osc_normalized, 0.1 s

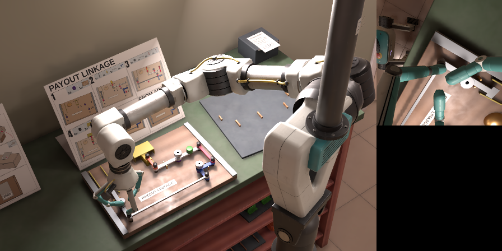R 441 184 65, 0 0 -100, 96 -29 0, 12, tips 0 6 195, 14 8 146, -13 8 146. Base. Camera -389 808 1395, 49 -53 -70, -76 -65 -4

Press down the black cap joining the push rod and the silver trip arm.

[0.000, 0.000, 0.000, 0.000, 0.000, 0.000, 0.87, 0.000, -0.012, 0.005, 0.000, 0.000, 0.000, 0.000, 0.000, 0.000, 0.000, 0.000, 0.000]
